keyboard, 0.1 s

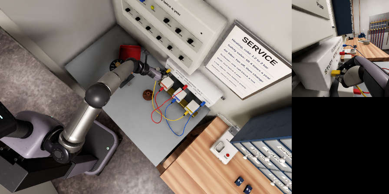R 116 940 407, 72 53 45, 53 0 -85, 0, tips 8 35 102, 13 54 105, 5 38 53, -9 36 47. Base. Camera 1154, 1 96 27, 100 -1 0

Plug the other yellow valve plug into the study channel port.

> d1 w1
